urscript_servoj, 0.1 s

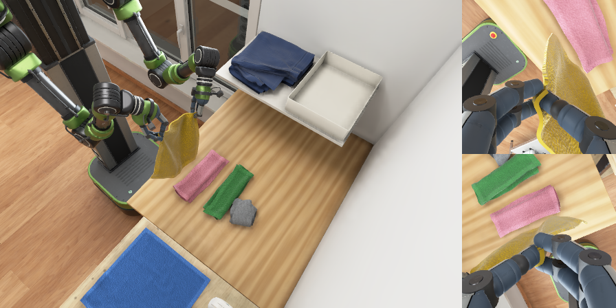R joints -13 27 127 38 -109 144, 541 -47 381, 25 10 -96, -29 -94 -17, 0, tips 0 -4 144, 12 4 147, -12 1 145. L joints 5 18 120 42 -106 165, 516 157 290, -12 -26 -96, 78 -63 7, 0, tips 0 6 146, 12 -5 146, -12 -6 147. Torso joints 672. Base. Camera 1077 -369 1241, -30 43 -85, 77 64 5
servoj([-0.2187, 0.4644, 2.2116, 0.6621, -1.9010, 2.5089]) # right
rq_move(255) # right
set_thumb([0.000, -0.004, 0.144]) # right
set_index([0.012, 0.004, 0.147]) # right
set_middle([-0.012, 0.001, 0.145]) # right
servoj([0.0950, 0.3129, 2.1024, 0.7296, -1.8571, 2.8800]) # left
rq_move(255) # left
set_thumb([0.000, 0.006, 0.146]) # left
set_index([0.012, -0.005, 0.146]) # left
set_middle([-0.012, -0.006, 0.147]) # left
set_torso([0.672])
set_base([0.000, 0.000, 0.0000])

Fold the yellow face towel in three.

servoj([-0.2386, 0.4679, 2.1583, 0.5565, -1.8963, 2.5969]) # right
set_thumb([0.000, 0.023, 0.126]) # right
set_index([0.012, -0.022, 0.132]) # right
set_middle([-0.012, -0.019, 0.133]) # right
servoj([0.0623, 0.3316, 2.1486, 0.5910, -1.8743, 2.8772]) # left
set_thumb([0.000, -0.026, 0.125]) # left
set_index([0.012, 0.019, 0.132]) # left
set_middle([-0.012, 0.019, 0.132]) # left
set_base([0.000, 0.000, 0.0001])
